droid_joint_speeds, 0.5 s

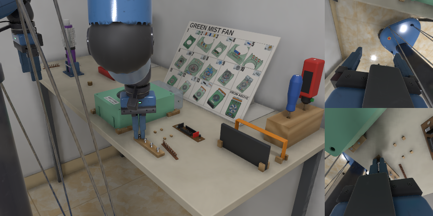R joints -23 -20 97 0 -77 -6, 275 -135 25, 0 0 -100, 48 -88 0, 8. L joints 4 -26 127 0 -101 -35, 275 228 167, 0 0 -100, -52 -85 0, 94. Torso joints 805. Base. Camera -393 -468 451, 84 33 -42, 36 -93 0

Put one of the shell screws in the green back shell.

[-0.06, -0.02, 0.30, 0.00, -0.27, 0.06, 1.00, 0.00, 0.00, 0.00, 0.00, 0.00, 0.00, 0.00, 0.000, 0.000, 0.000, 0.000]
